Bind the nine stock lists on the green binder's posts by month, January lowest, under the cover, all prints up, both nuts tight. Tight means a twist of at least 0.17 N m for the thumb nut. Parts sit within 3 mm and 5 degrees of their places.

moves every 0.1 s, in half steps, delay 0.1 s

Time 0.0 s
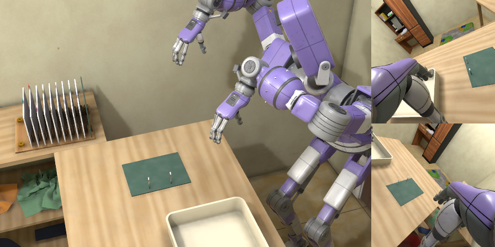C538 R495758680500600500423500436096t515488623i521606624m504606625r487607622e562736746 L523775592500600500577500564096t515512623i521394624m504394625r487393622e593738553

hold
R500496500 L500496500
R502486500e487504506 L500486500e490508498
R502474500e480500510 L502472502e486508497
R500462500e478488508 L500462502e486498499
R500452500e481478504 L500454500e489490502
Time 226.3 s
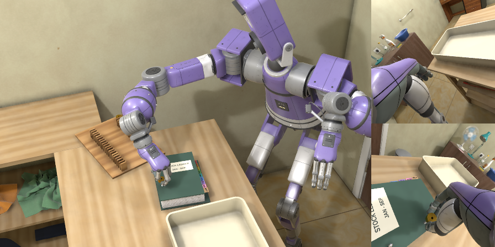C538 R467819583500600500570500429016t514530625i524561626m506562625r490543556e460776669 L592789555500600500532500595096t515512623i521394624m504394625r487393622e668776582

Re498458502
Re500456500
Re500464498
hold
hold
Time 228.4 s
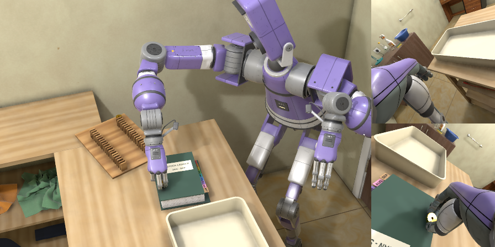C538 R467824583500600500499500400016t514531625i524561626m506563625r490543556e459756679 L592789555500600500532500595096t515512623i521394624m504394625r487393622e667776582

R500502498500584500500e497532483
R500500498500594500500
R498500498500602500500
R498502498500602500500
R498500498500588502500
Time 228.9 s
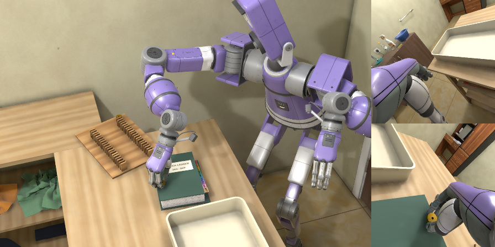C538 R467824583501600500427500431016t513531625i523560626m506563625r490543556e461760668 L592789555500600500532500595096t515512623i521394624m504394625r487393622e667776582

R498500500500568500500
R500500500502540500500
hold
hold
Rt505514496i499490497
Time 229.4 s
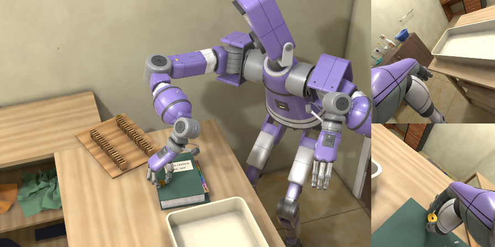C538 R467824582500600500406500466016t513530625i523560626m506562625r490543556e464760661 L592789555500600500532500595096t515512623i521394624m504394625r487393622e667776582

R500500500500496500500t502507498i499495499m500498499e498492502
R500498500500492500500t499500500i499500500m500501500
R500498500500490500500t500499500i499501500
R500498500500486500500t500499500i500502500m500502500
R500498500500476500500t500498500i500502500m500502500
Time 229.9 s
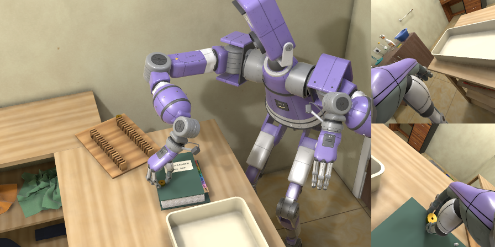C538 R467824582500600500409499459020t513528625i523562626m506564625r490543556e463759662 L592789555500600500532500595096t515512623i521394624m504394625r487393622e667776582

R500498500500462498500t500497500i500503500m500503500
R500500500500438498500t501493499i500509499m500507500r500498504
R500500500500412500500t502495499i500507499m500505500r500499505e477506565
R500500502500402500500t502498500r500499505
R502500502498400500500t501500500r500499506
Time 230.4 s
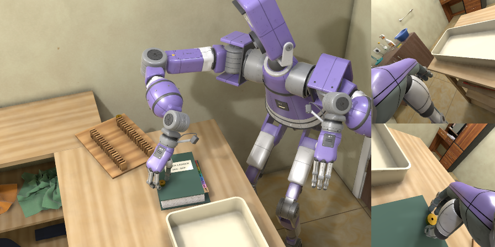C538 R467823582500600501449500414033t514522624i523570625m506571625r490542560e459761675 L592789555500600500532500595096t515512623i521394624m504394625r487393622e668776582

R502500502498408500500r500499505e491506537
R498500500498416500500m501500500r500499504
R498498500500420500500
R500500500500422500500e498546487
R500500500500420500500e502558480
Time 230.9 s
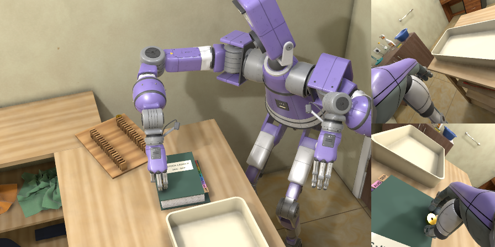C538 R467823583500600500523500403033t515523624i523570625m507571625r490540566e458766679 L592789555500600500532500595096t515512623i521394624m504394625r487393622e668776582

R500502502500414500500
R498500502500404500500
R500502500500396500500
R500500500500396500500
R500500500500408500500
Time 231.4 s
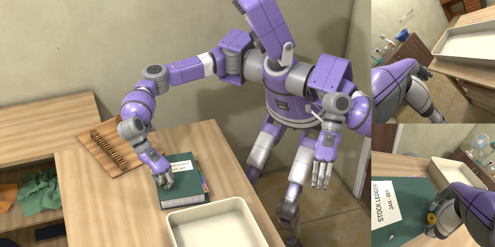C538 R467823583500600500589499454033t515523624i523570625m507571625r490540566e464775661 L592789555500600500532500595096t515512623i521394624m504394625r487393622e667776582

R500502500500424500500t500501500i500499500m500498500e550490408
R498502500502446502500t500505500i500495500m500495500
R498500500501462504500m500495500
R500502500502480502500t500504500i500495500m500495500
Rt500504500i500495500m500494500
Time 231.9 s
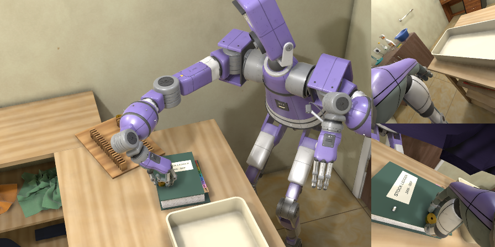C538 R467824583501600500600499498023t515527624i523566625m507565625r490540566e473773644 L592789555500600500532500595096t515512623i521394624m504394625r487393622e667776582

Rt500499500i500495500m500495500
R498500500500500502500i500495500m500494500
Ri500494500m500500499
Rt501506499i500498499m499497498
Rt501514497i499495498m499494497r500501498
Rt502520494i498492496m499490496r500500497
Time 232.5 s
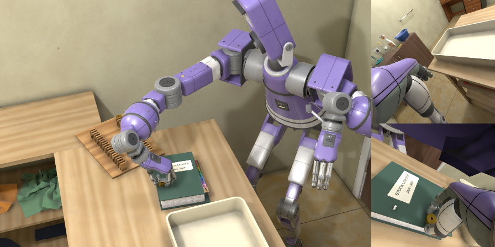C538 R467824583500600500600500499019t515528624i524561626m506562625r490540566e474773644 L592789555500600500532500595096t515512623i521394624m504394625r487393622e667776582

R498500502500520500500t501514496i498492497m500492497r500500497
R500500500500548500500t501511497r500500497
R498500500500578500500t501512497r500500497e441498595
R498500502500600500500t501514496i499492497m499491496
R498500502500612500500t501516495i499491497m499490496r500501497
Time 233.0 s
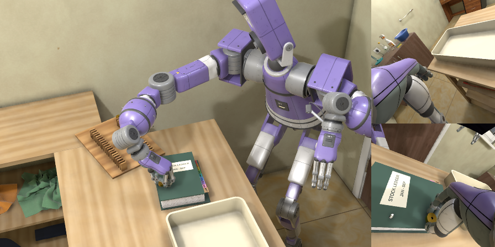C538 R467824583499600501592501460017t515530624i524562625m507562625r490541561e463773661 L592789555500600500532500595096t515512623i521394624m504394625r487393622e667776582

R498500502498616500500t501517495i499490497e465474611
R498500502498606500500t501516495r500501497
R498500502498592500500e489460557
R500500502498584498500
R500500502498580500500r500501499e499460516
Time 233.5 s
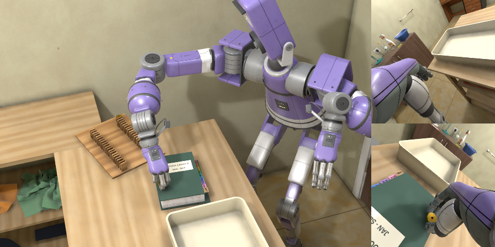C538 R467824583500600501523501403016t515530624i525561625m506562625r490542557e458765679 L592789555500600500532500595096t515512623i521394624m504394625r487393622e667776582

R500500502500578500500
R500500502500580500500e504474489
R500502502500590500500
R500500502500598500500e514484450
R500500502500606502500 Le502500500
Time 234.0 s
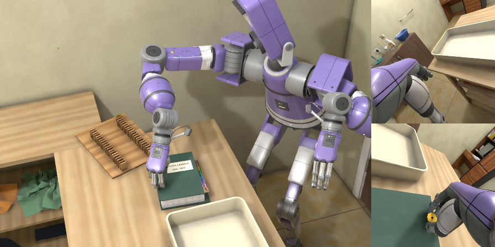C538 R467824583501600500450501414016t515530624i525561625m506562625r490543556e460759674 L592789555500600500532500595096t515512623i521394624m504394625r487393622e667776581

R500502502500612502500
R498502502502614502500
R500500502502614500500e543504404
R500500502502600500500
R500500502502580500500
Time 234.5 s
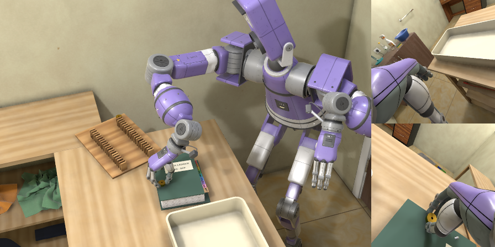C538 R467824583500600499400500497016t515530624i525560625m506562625r490543556e469759652 L592789555500600500532500595096t515512623i521394624m504394625r487393622e668776582

R502500502500550500500
R502500502500520502500
hold
hold
R502500502500494500500t501511497i498495498m500493497
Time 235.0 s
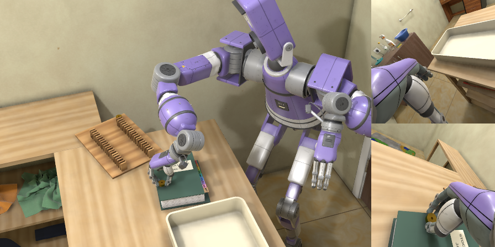C538 R467824583500600499404500527016t515530624i525560625m506562625r490543556e472761647 L592789555500600500532500595096t515512623i521394624m504394625r487393622e668776582

R502498502500490500500t500503500i500499500m500498500
R500498502500488498500t500499500i500501500m500501500
R500498500500486498500t500499500i500501500m500502500
R500498500500474500500t499498500i500501500m500502500e491486515
R500498500500458502500t499498500i500502500m500503500
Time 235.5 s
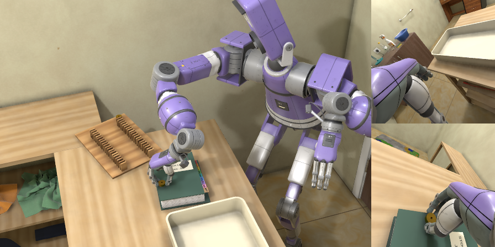C538 R467824583500600500402500519021t515528624i525563626m506563626r490543556e470760649 L592789555500600500532500595096t515512623i521394624m504394625r487393622e668776582

R500498500500432500500t500494500i500508500m500507500r500499502
R500498500500410498500t500496500r500499505
R500500502500398500500t500498500i499505500r500499505e461496586
R500500500498392500500r500499506
R500500500498396500500r500499505e472506584
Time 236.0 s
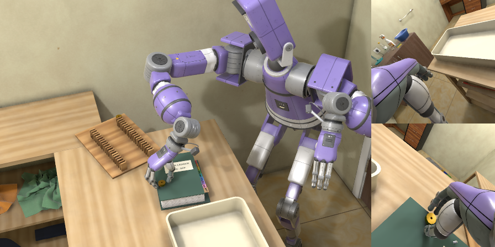C538 R467824583500600501414500449033t515523624i524570626m506570626r490541561e462758667 L592789555500600500532500595096t515512623i521394624m504394625r487393622e667776582

R500500500498396500500
R500498500498404500500e488500553 Le502500500
R498500500500414498500r500500501
R498498500500418498500
R498498498498422500500
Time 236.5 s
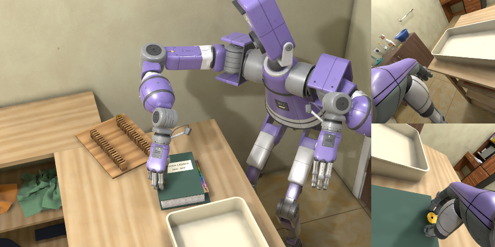C538 R467824583500600501484501401032t515523624i524570626m506571626r490540566e458760679 L592789555500600500532500595096t515512623i521394624m504394625r487393622e668776582

R498498498498424500500
R498500498500420500500e500558480
R500500500500412500500
R500504502500404500500
R500500500498398500500
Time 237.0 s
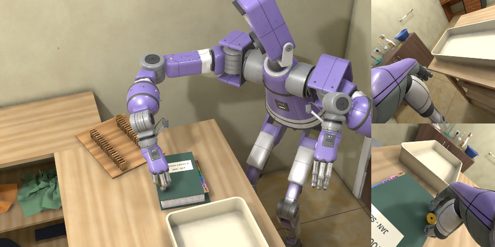C538 R467823583500600501555501417032t515523624i524570626m506571626r490540566e459771672 L592789555500600500532500595096t515512623i521394624m504394625r487393622e667776582

R502502500500400500500
R500502498500416500500
R500502498500436502500t500505500i500494500m500494500
R500502500500458502500
R500500500502474502500t500505500i500494500m500494500
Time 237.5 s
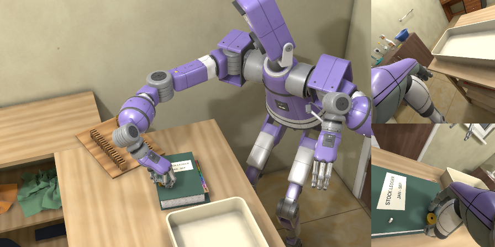C538 R467824583501600500597499476027t515525624i524568626m506568626r490540566e468775652 L592789555500600500532500595096t515512623i521394624m504394625r487393622e667776582

Rt500505500i500494500m500494500
R500500500t500499500i500494500m500494500
Rt500499500i500494500m500494500
Rt500505499i499497499m500498499
Rt501514497i499496498m500496497r500500498
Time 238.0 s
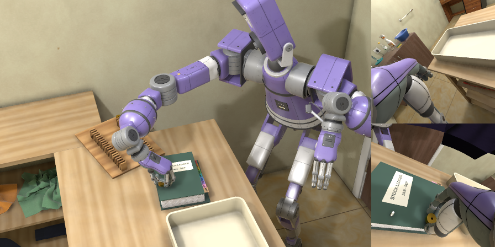C538 R467824583500600500599500483020t515526625i524561626m506561627r490540566e469774650 L592789555500600500532500595096t515512623i521394624m504394625r487393622e667776582

Rt502521494i498493497m499493496r500500497
Rt502520494i499491497m499491496
R500500500500512500500t501519494i498490497m499490496r500500497
R500500500500538500500r500500497e474496550
R498500500500568500500t501516495i498491497m500491496
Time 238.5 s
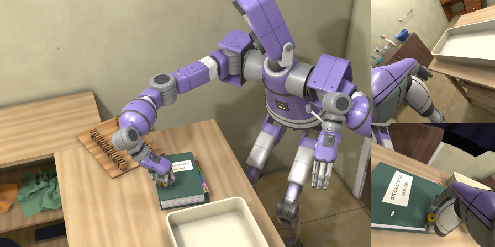C538 R467824583500600501597500476016t515530624i524561626m506562626r490541562e467774655 L592789555500600500532500595096t515512623i521394624m504394625r487393622e668776582

R498500500498594500500t501514496i499493498m500492497r500501497
R498500500498606500500t501516495i499492497m500491496e461488609
R498500502498602500500t502518495i499491497m500490496r500501497
R498502502500596500500t502519494i498490496r500501497
R498500500500590500500i498490497m499489495e491470547
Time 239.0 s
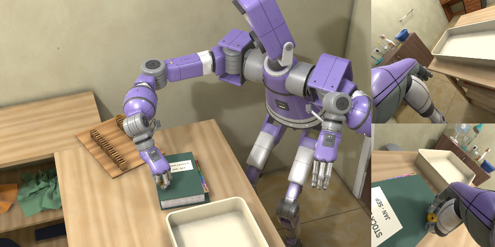C538 R467824583500600501547501412016t515530624i524561626m507562626r490542558e458770677 L592789555500600500532500595096t515512623i521394624m504394625r487393622e668775582

R498500502498582500500t502518494r500501498
R500502502498582500500
R500502502500584500500
R498502502500588500500
R498502502500596500500
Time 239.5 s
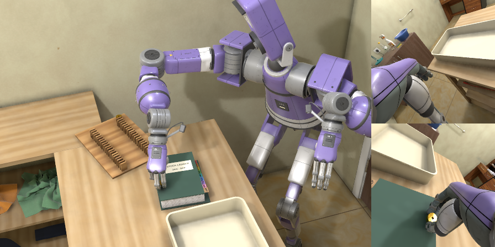C538 R467824583501600500472500404016t515531624i524561626m506563626r490543555e458766679 L592789555500600500532500595096t515512623i521394624m504394625r487393622e668776582

R498502502502604500500
R498502502502612502500e524490415
R498502502502618502500 Le500500500
R500502502502616502500
R500502502502616500500e547508403
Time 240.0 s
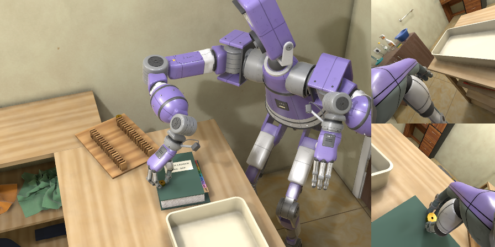C538 R467824583500600499405500468016t515530624i524561626m506562625r490543555e464765659 L592790555500600500532500595096t515512623i521394624m504394625r487393622e668776582

R500502502502606500500e549498414
R502502502502588500500e546486431
R502500502502558500500e533482457
R502500502500528500500
hold
